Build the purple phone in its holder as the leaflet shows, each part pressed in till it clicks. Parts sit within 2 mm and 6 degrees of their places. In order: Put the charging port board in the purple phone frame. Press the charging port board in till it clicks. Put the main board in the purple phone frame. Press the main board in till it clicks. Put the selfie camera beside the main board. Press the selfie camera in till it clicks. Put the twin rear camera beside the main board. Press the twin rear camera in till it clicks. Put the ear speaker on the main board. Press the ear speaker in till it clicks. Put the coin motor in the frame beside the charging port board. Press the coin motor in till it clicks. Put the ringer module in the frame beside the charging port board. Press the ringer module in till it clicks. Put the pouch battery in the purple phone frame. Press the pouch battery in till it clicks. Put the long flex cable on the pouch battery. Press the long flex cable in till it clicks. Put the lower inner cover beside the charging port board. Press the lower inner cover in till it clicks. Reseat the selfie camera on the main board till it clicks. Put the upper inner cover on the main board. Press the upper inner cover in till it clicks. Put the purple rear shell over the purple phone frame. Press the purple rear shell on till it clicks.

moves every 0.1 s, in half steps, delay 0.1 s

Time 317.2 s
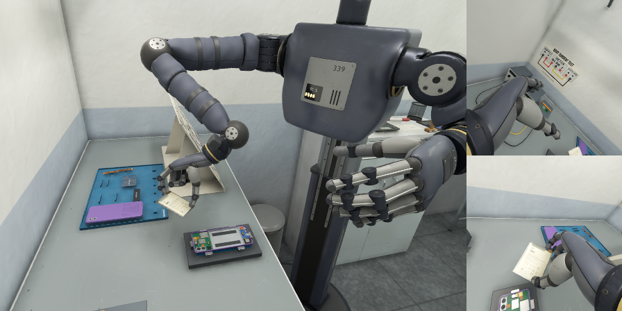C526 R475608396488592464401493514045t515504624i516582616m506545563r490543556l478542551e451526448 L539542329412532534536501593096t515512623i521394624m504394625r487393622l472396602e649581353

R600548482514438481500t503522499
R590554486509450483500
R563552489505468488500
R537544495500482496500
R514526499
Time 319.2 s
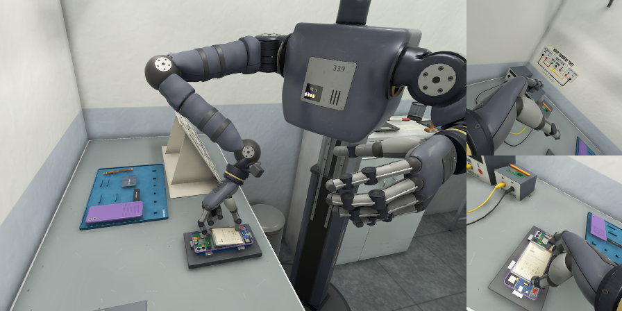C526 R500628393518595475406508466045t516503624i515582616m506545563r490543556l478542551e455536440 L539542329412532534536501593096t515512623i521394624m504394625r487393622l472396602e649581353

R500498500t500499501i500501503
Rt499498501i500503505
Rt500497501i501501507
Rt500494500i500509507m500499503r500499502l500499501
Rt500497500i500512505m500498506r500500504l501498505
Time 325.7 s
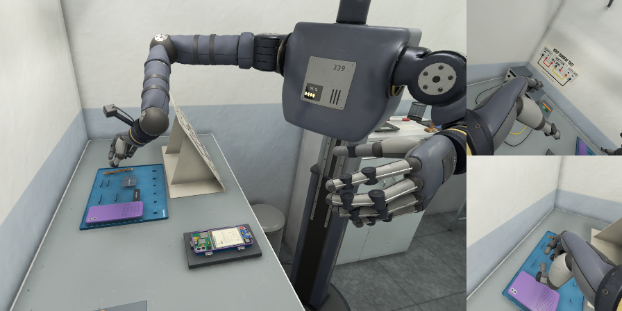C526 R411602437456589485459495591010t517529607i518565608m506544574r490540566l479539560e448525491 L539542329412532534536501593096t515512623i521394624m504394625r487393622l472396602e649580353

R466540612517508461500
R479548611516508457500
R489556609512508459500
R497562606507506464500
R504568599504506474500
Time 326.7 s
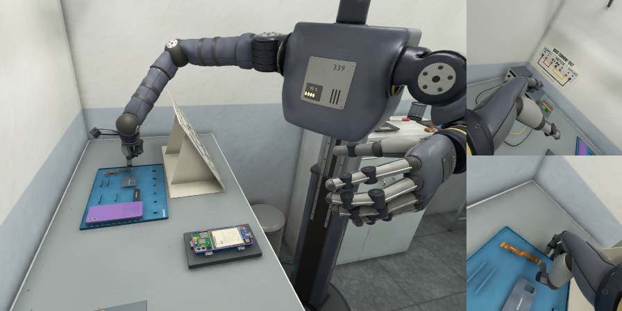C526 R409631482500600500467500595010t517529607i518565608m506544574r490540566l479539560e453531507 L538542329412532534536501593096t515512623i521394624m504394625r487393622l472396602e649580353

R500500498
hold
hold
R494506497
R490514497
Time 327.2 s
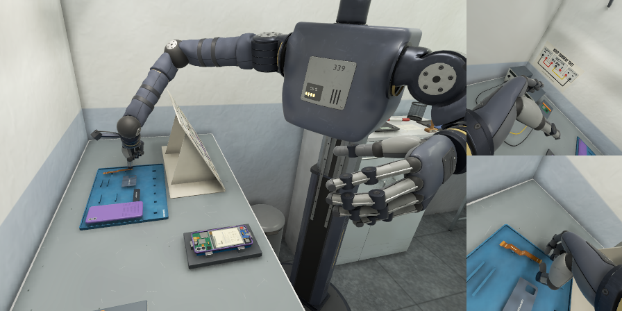C526 R409632482500600500467500595010t517529607i518565608m506544574r490540566l479539560e453531506 L539542329412532534536501593096t515512623i521394624m504394625r487393622l472396602e649580353

R490520497
R492522497
R494518497
R498510500
R500504500
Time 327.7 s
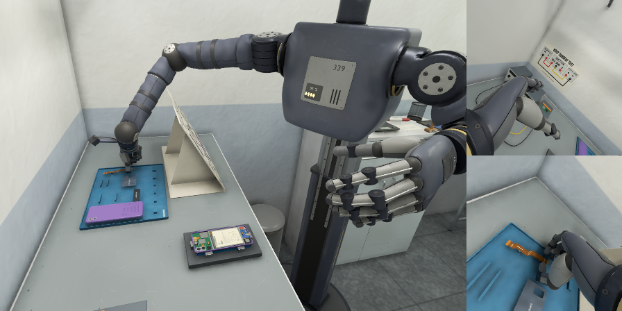C526 R406637481500600500467500595010t517529607i518565608m506544574r490540566l479539560e452534502 L538542329412532534536501593096t515512623i521394624m504394625r487393622l472396602e649580353

hold
hold
Rt500504500i500496500
Rt500505500i500495500
hold
Ri500495500
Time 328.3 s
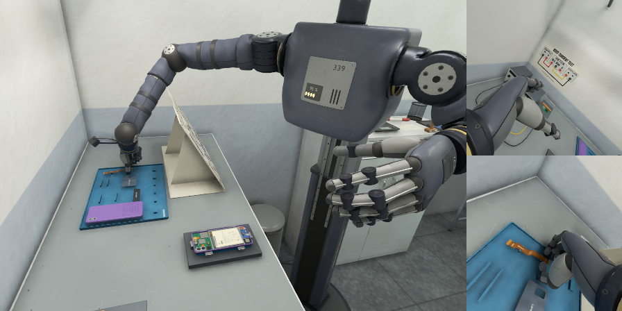C526 R406637481500600500467500595004t517533607i518561608m506544574r490540566l479539560e452534502 L539542329412532534536501593096t515512623i521394624m504394625r487393622l472396602e649580353

Rt500501500i500495500
Rt500501500i501495500
Rt500502500i501495500
Ri500499500
Rt500501498i500497498m500500499r500500499l500500499
Rm500500497r500500497l500500497
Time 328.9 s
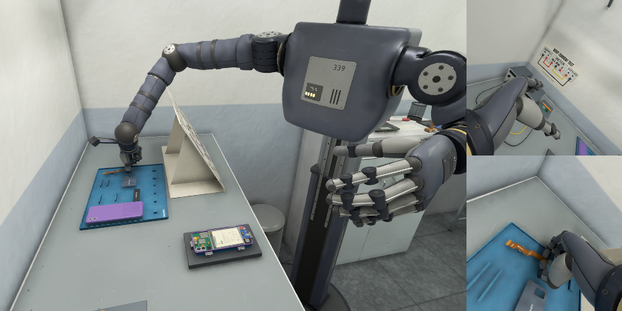C526 R406637481500600500467500595001t517534607i518557609m506544574r490540566l478539560e452534502 L539542329412532534536501593096t515512623i521394624m504394625r487393622l472396602e649580353

Rt501502498i501496498
Rt501503499m500500497r500500497
Rm500500497r500501498l501501498
Rr500501498
hold
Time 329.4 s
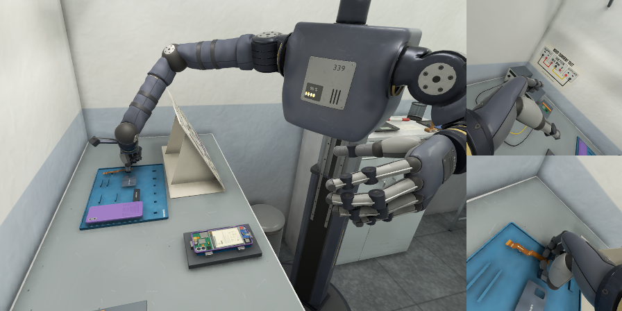C526 R406637481500600500467500595001t517534607i519557609m506544569r490541561l479540556e452534502 L539542329412532534536501593096t515512623i521394624m504394625r487393622l472396602e649580353

R500498498
R500492500
R500482500
R500472500
R502472500i500498499l500500499
R502478500t500499501i500500501m500500502r500500502l500499502
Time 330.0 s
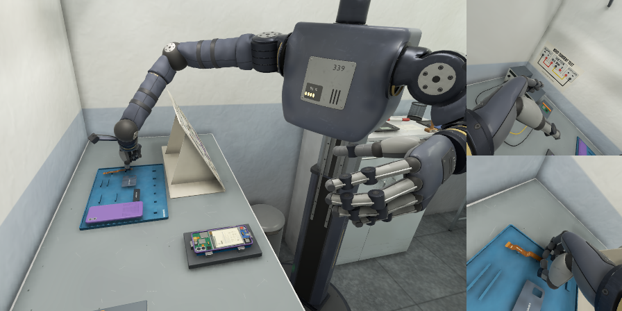C526 R406633481500600500467500595000t518536606i519553607m506544569r490541561l479540556e453532505 L539542329412532534536501593096t515512623i521394624m504394625r487393622l472396602e649580353

R500490500t500503501i500498501m500500506r500499505l500499504
Rt500504501
R500500500t499500500i500502500m500500502r500500502l500500502
R500502500t499491501i498513500m500500501r500500501l500500501
R500508502500498500500t500490501
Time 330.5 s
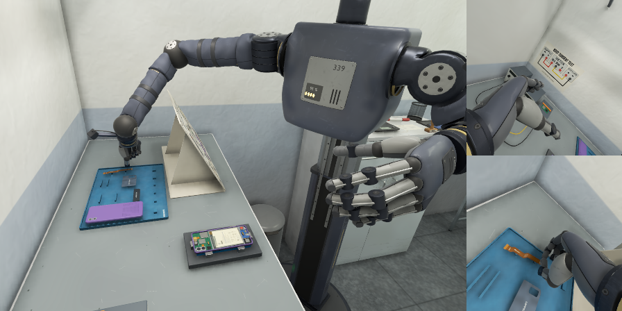C526 R406631481500600500467500594000t517536607i519556608m507543574r490540566l479539559e453531505 L539542329412532534536501593096t515512623i521394624m504394625r487393622l472396602e649580353

R500514502
R500516502t500497499
R500512500
R500510500
R500510500
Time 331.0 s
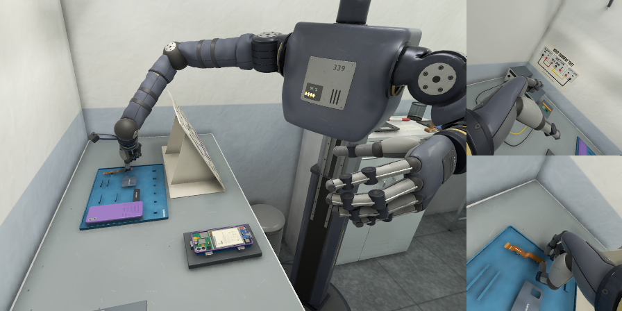C526 R406634481500600500466500594010t517529606i517565608m507543574r490540566l479539560e452533504 L538542329412532534536501593096t515512623i521394624m504394625r487393622l472396602e649580353

R500512500
R500512500
R500510500
hold
hold
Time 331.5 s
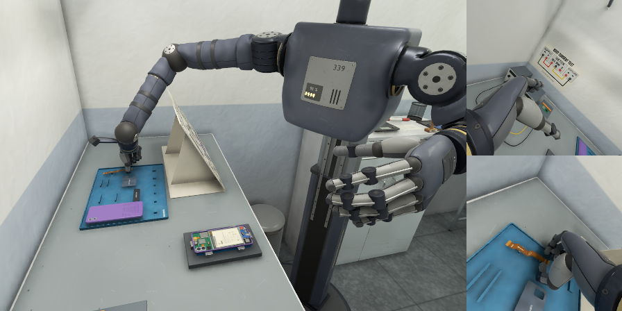C526 R406637481500600500467500594010t517529606i517565608m507543574r490540566l479539560e452534502 L538542329412532534536501593096t515512623i521394624m504394625r487393622l472396602e649580353

hold
Rt501505500i501494500
hold
Rt500504500
Rt500502500i501494500
Rt500497500i501495500
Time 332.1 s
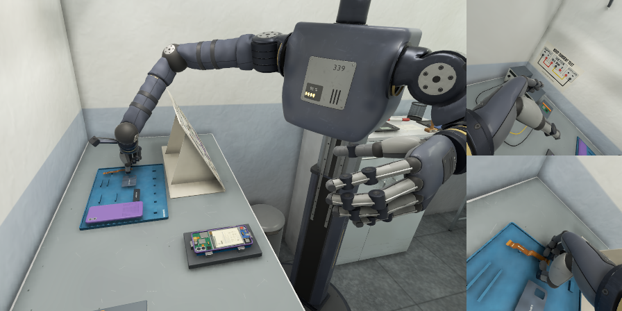C526 R406637481500600500466500594003t518533607i519559608m507543574r490540566l479539560e452534502 L539542329412532534536501593096t515512623i521394624m504394625r487393622l472396602e649580353

Ri501494500
Rt500499499i500499499
Rt500503499i500498498m500500498r500500498l500500499
Rm500500497r500500497l500500497
Rm500500497
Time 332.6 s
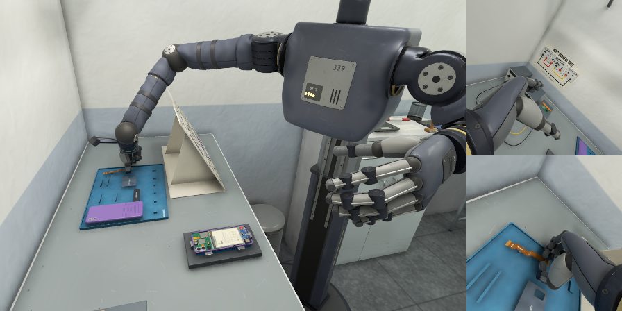C526 R406637481500600500466500594002t518533606i519556608m507543572r491540564l478539558e452534503 L539542329412532534536501593096t515512623i521394624m504394625r487393622l472396602e649580353

Rm500500497r500500497
Rm500500497l501501498
Rr499501498
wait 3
Ri500498499
Rt500501500i500499500
Rt500499500i500501500
Rt500497501i500503500
Rt500496501
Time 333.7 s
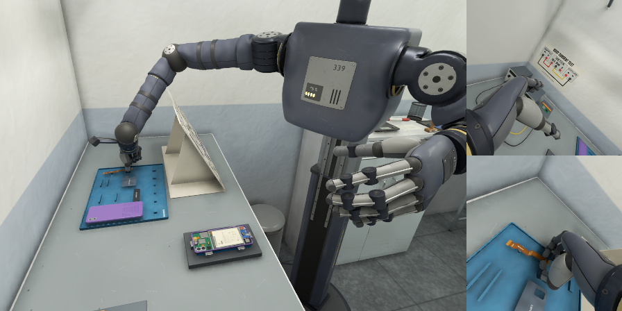C526 R406637481500600500466500594002t518533606i519557608m507543569r490541561l479540555e452534503 L539542329412532534536501593096t515512623i521394624m504394625r487393622l472396602e649580353

Rt500499500i499505500m500500502r500500502l500500501
Rt500502499m500500504l500500502
Rt500502499m500500504r500499503
Rr500500502l500500502
R504500500m500500502r500500502
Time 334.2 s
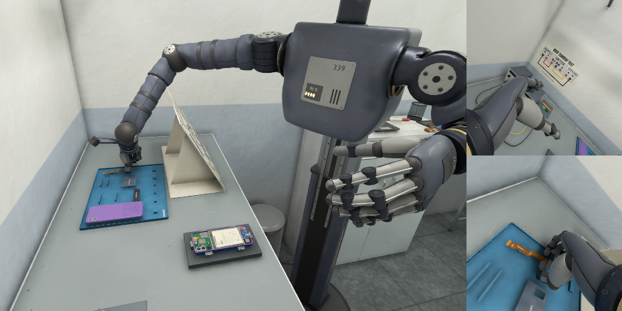C526 R406637481500600500466500594006t518532606i518562608m507543573r490540564l478540557e452534502 L539542329412532534536501593096t515512623i521394624m504394625r487393622l472396602e649580353

R506500503500498500500r500500502
R504500502l500499501
hold
hold
Rt500505500i501494499l501500501
hold
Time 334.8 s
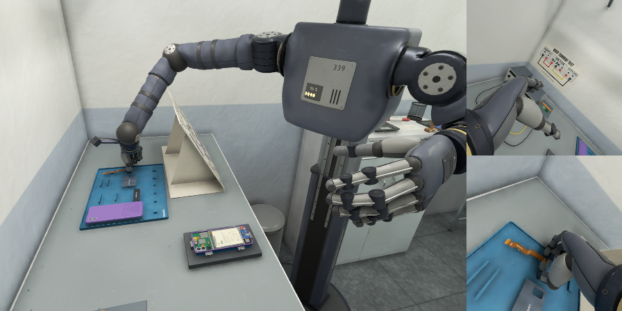C526 R407637482500600500466500594004t518533606i518561608m507543574r490540566l478539559e452534503 L539542329412532534536501593096t515512623i521394624m504394625r487393622l472396602e649580353

Ri501495500
Ri501495500
hold
Rt500497500i500499500
Rt500499499i500499499m500500499r500500499l500500499
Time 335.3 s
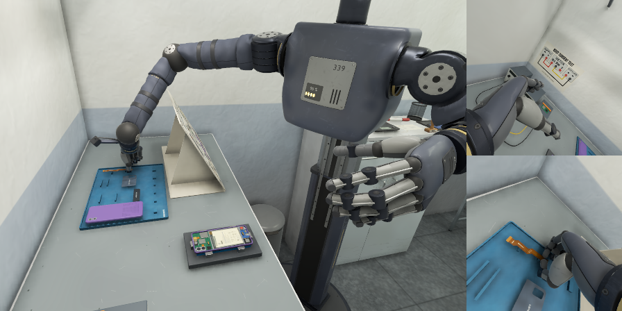C526 R407637482500600500466500594000t518536607i519555608m507543574r490540566l479539560e452534503 L539542329412532534536501593096t515512623i521394624m504394625r487393622l472396602e649580353

Rt500500499m500500497r500500497l500500497
Rt500502499i500497499
Rm500500497r500500497
Rm500500497r500501498l500501498
Rt500502500r500501498
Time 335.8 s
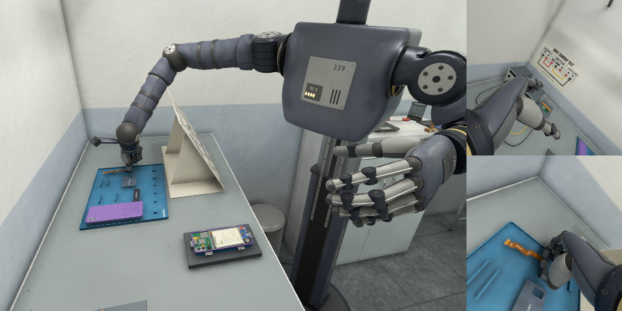C526 R407637482500600500466500594000t517535606i519554608m507543571r490540563l479539557e452534503 L539542329412532534536501593096t515512623i521394624m504394625r487393622l472396602e649580353

Rr500501498
hold
hold
R500500500
R500498500
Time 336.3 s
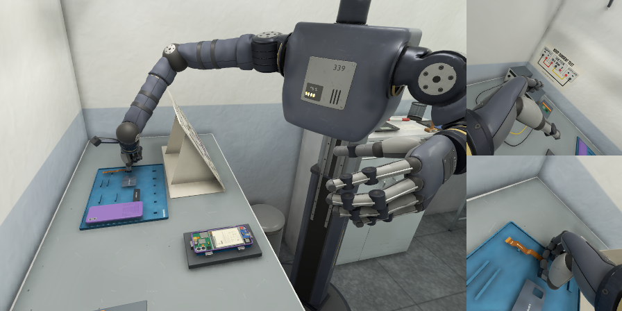C526 R407637482500600500466500594000t517536606i519554608m507543569r490541561l478541555e452534503 L539542329412532534536501593096t515512623i521394624m504394625r487393622l472396602e649580353

R500496500
R500492500
R500484500
R500476500
R500474500
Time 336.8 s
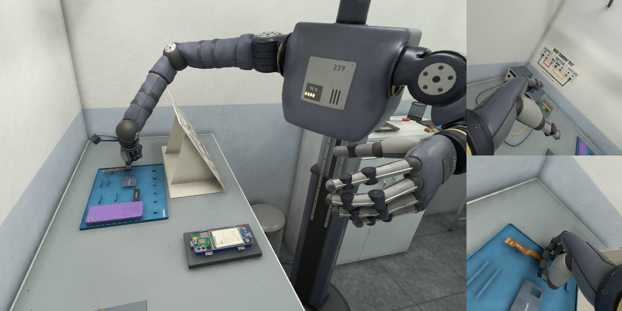C526 R407633481500600500466500594000t517536606i519554608m507543569r490541561l478540555e453532505 L539542329412532534536501593096t515512623i521394624m504394625r487393622l472396602e649580353

R500480500
R500488500
hold
hold
hold
R503478494
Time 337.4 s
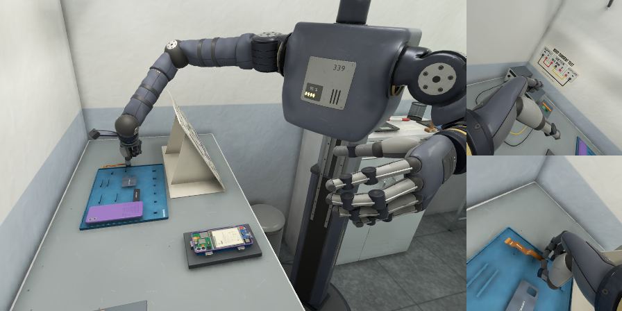C526 R407631481500600500466500594000t517535606i519554608m507543569r490541561l478541555e453531507 L539542329412532534536501593096t515512623i521394624m504394625r487393622l472396602e649580353

R510456481
R524448450
R539452419
R551464398502500498500
R561480391e477496436
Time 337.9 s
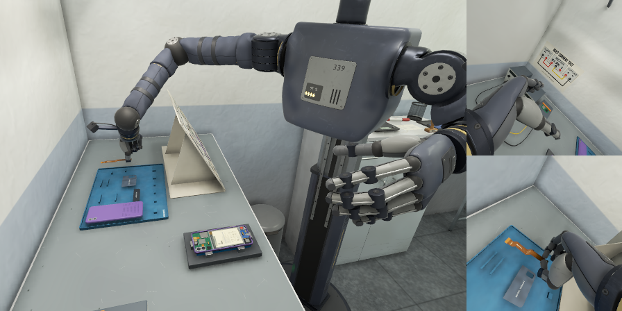C526 R413619468500600500466500594000t517536606i519554608m507543569r490541561l478541555e452529503 L539542329412532534536501593096t515512623i521394624m504394625r487393622l472396602e649580353

R569490391
R575494396500500498500
R581496402
R586498407500498498500
R592500411
